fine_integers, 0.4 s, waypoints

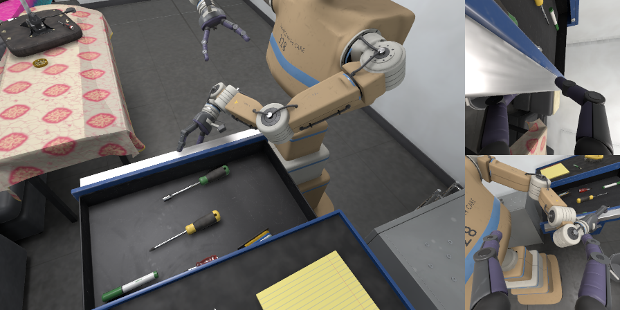R 295 -103 281, -8 89 -44, 95 -6 -29, 126, tips 0 -74 146, 0 74 147. L 524 101 69, 77 53 -36, 35 12 93, 37, tips 0 28 145, 0 -26 146. Camera 589 681 727, -24 -59 -77, -93 38 0
29531,-10296,28074,-16545,-13001,-7120,12610,0,-7437,14613,0,7361,14675,52386,10050,6941,11501,19473,14104,3736,0,2813,14516,0,-2583,14563

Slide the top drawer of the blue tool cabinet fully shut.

29528,-10298,28078,-16550,-13012,-7127,12610,0,-7436,14613,0,7360,14675,52401,10050,7013,11504,19472,14123,3390,0,2490,14638,0,-2457,14687
